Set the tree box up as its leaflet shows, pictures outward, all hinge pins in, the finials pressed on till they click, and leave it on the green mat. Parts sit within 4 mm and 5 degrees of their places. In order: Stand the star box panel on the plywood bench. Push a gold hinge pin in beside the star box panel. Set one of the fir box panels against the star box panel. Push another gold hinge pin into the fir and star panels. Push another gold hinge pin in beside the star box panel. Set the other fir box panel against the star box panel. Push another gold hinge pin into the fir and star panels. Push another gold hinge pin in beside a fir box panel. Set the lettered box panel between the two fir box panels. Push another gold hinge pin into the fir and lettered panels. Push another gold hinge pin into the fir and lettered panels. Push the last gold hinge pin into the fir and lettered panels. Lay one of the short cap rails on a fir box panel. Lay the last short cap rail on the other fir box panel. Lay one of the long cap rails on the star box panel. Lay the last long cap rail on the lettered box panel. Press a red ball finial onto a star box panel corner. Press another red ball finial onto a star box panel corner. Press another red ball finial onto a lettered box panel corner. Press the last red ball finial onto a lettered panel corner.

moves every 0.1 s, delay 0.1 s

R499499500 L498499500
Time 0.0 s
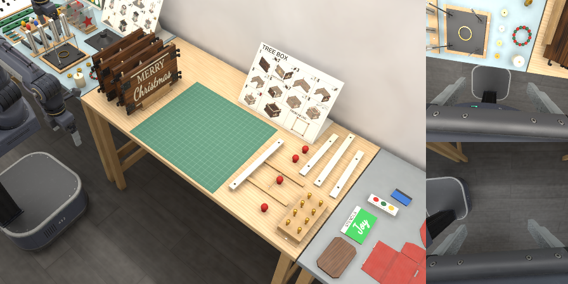C550 R366763475500600500580500439110e304682518 L314756633500600500580500439110e237689619

R498497500 L498497500
R498490500e500491500 L499491500e500491500
R498481499e500482500 L499482500e500482500
R499475499e500477500 L499475499e500477500
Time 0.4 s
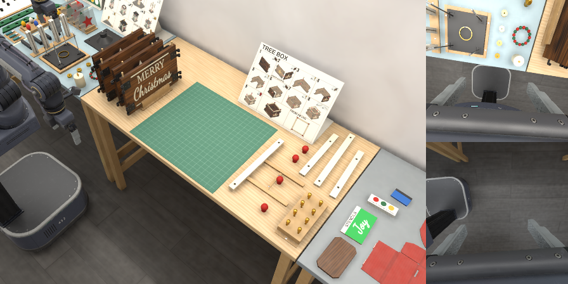C550 R366760475500600500580500439110e304681518 L314753633500600500580500439110e237688619

R499473500e499478500 L498473499e500478499
R499475500e499479500 L498475500e500479499
R498478500e500480500 L498478500e500480500
R498480500e501480500 L499480500e500480500
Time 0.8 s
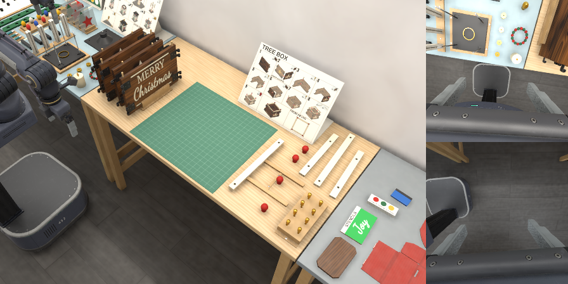C550 R366750475500600500580500439110e303671518 L313743633500600500580500439110e237678619

R499482500e501480500 L499482500e500480500
R499488500e502482499 L499488500e501482501
hold
L498499500
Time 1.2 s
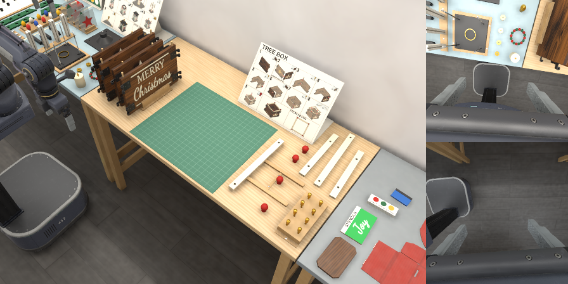C550 R366744475500600500580500439110e304663518 L314736633500600500580500439110e237670619

R498499500
hold
hold
L487501507500500500497
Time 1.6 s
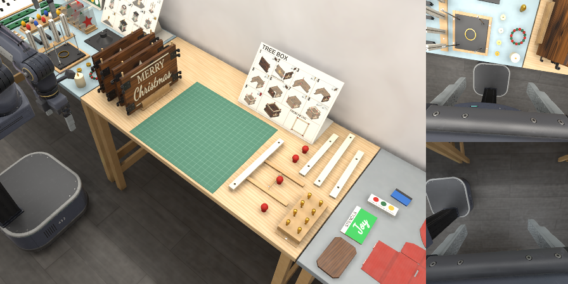C550 R366744475500600500580500439110e304662518 L314736633500600500580500439110e237670619

L474503515500500500490
L460504524
L453505528500500500484
L449507531
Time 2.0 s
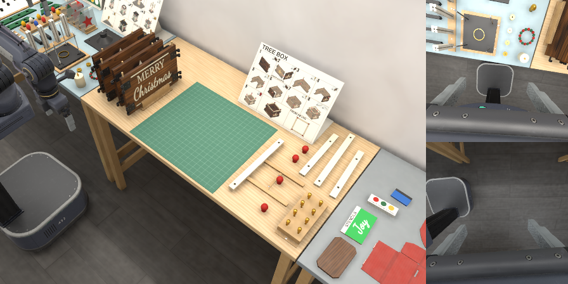C550 R366744475500600500580500439110e304662518 L302738640500600500580500439105e229667621

L445507533500500500490
L446507532
L446507532500500500493
L445507533
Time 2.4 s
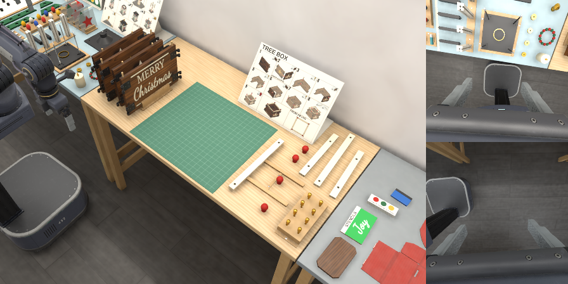C550 R366744475500600500580500439110e304663518 L280742654500600500579500439081e212665622

L445507533500500500493
L447507532
L446507532500500500494
L447507532
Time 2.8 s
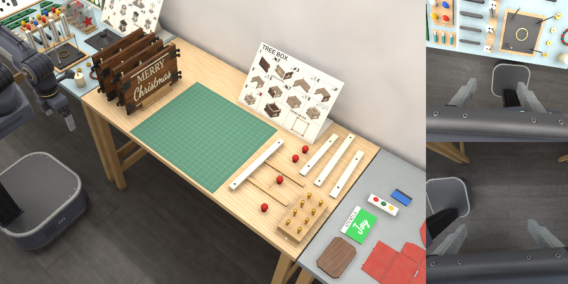C550 R366744475500600500580500439110e304663518 L257745669501600499579499439068e200665621

L447508532500500501493
L447508533
L446507534501500500494
L446507533
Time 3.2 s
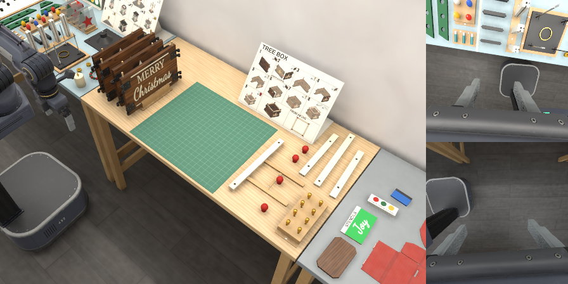C550 R366744475500600500580500439110e304663518 L232749685501600499579499439054e194666621

L447507532500500500494
L450507530
L456506527
L465505521
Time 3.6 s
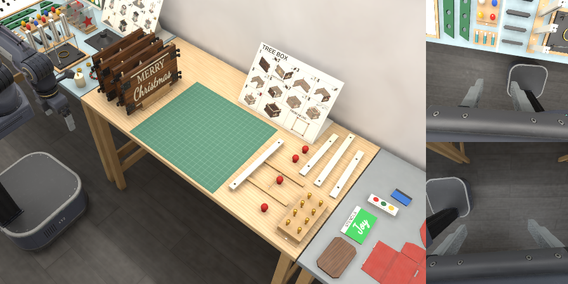C550 R365743475500600500580500439110e304662518 L213752697501600499579499439048e194667625

L477503513501500501500
L489501506
L496500501501500500497
hold
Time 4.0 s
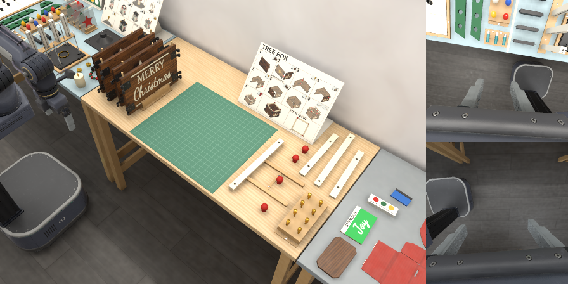C550 R365743475500600500580500439110e304662518 L205753702500600500579500439048e195669629

L500499499
hold
hold
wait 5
B500498500
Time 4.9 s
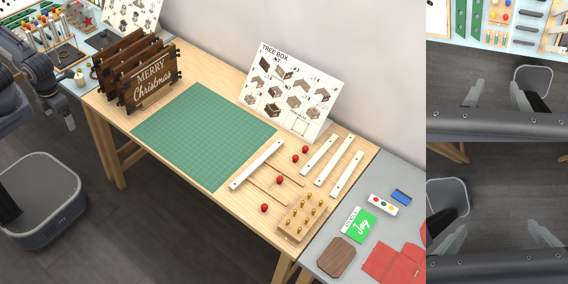C550 R365743475500600500580500439110e304662518 L205753702500600500579500439045e195669629

B500491500
B499481499
B499471498
L502497497 B499462498
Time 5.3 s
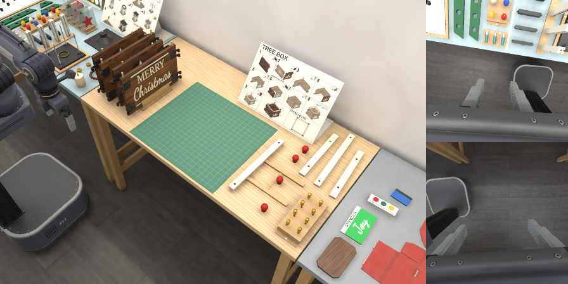C550 R369743472500600500579500439110e309663513 L209753700501600500579499439045e200669625

B499453498
B499446497
B498441496
B498436496
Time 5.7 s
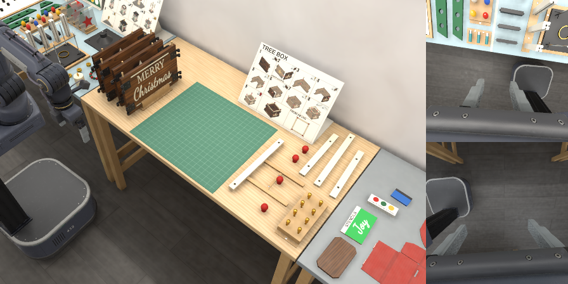C550 R382743460500600500579500439110e322663503 L224753688500600500579500438045e213669615

B498432497
B498432497
B498431496
B498430496
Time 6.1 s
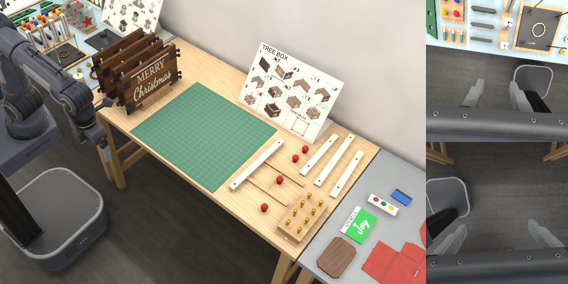C550 R404744441500600500578500438110e343662484 L247753671500600500578500438045e236669597

B498434496
B498437496
B498442497
B499450498
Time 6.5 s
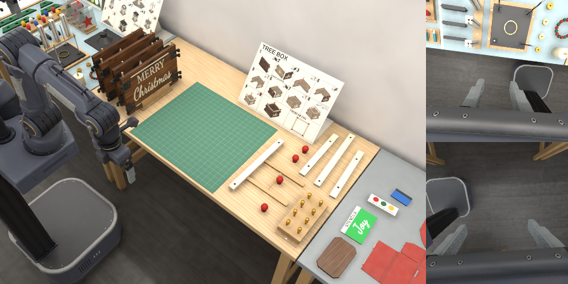C550 R425744421500600500578500437110e364662465 L271753652500600500577500437045e259669579

B499458498
B499466498
B499474498
B500484499
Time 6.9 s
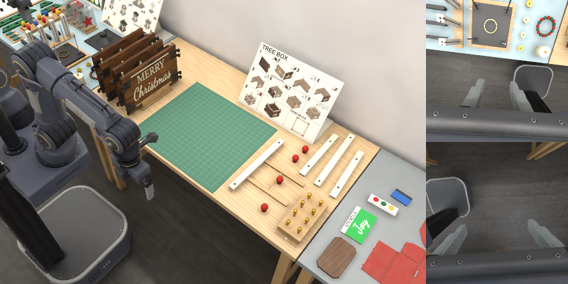C550 R440744406500600500577500436110e380662451 L288753639500600500577500436045e275669566

B500493500
B502495500
B506489499
B510479499
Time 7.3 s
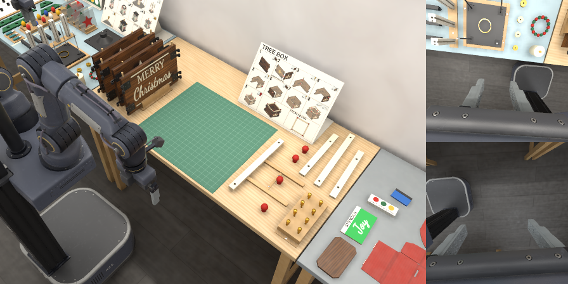C550 R442743405500600500577500436110e382662449 L290753638500600500577500436045e277669565

B514471498
B518463498
B521457497
B524451497
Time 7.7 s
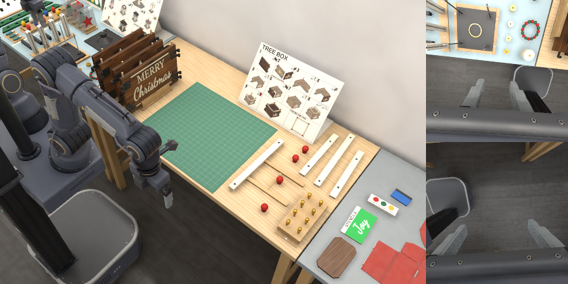C550 R454743401500600500577500436110e395663446 L304753635501600500576500436045e290669562

R500500499 B526446497
B528442497
B529440496
B531438496
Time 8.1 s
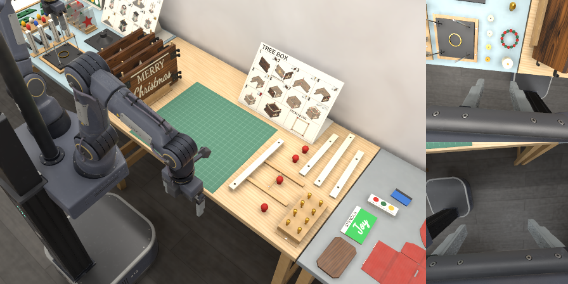C550 R478743394500600500576500435110e418662439 L329753629500600500576500435045e315669556

B532435496
B531436496
B530437496
B529441496
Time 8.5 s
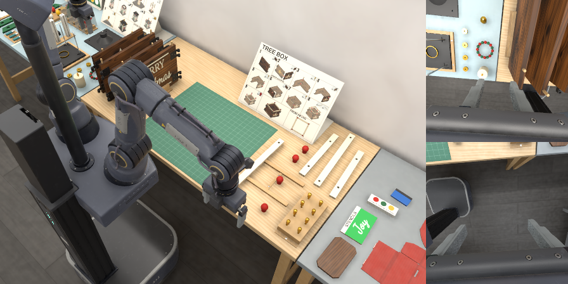C550 R506743385500600500575500434110e447662431 L361753622500600500575500434045e346669549

B528443497
B525449497
B522453497
B519460497
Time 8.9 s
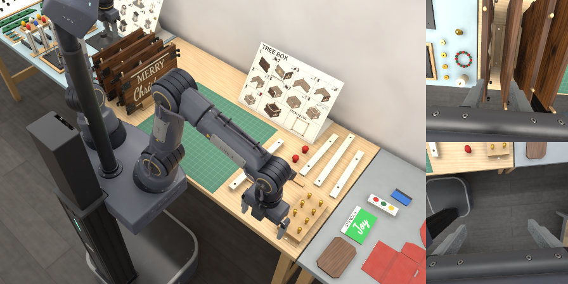C550 R532744376500600500575500434110e473662423 L389753615500600500574500433045e372669542

B516467498
B513474499
B509482499
B505491499
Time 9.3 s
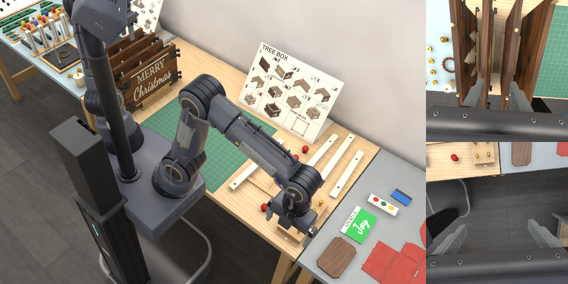C550 R548744371500600500574500433110e490662418 L407753610500600500574500433045e391669537

hold
hold
hold
hold
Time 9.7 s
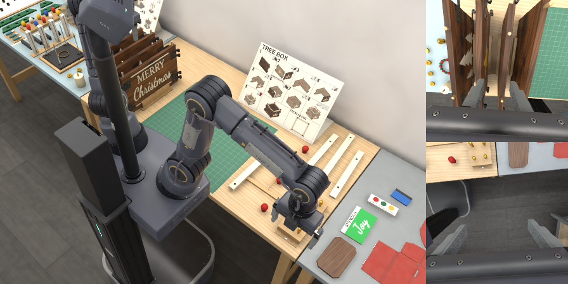C550 R549743370500600500574500433110e491662418 L408753610500600500574500433045e392669537

hold
L494509504
L488519510
L484530515500499500500
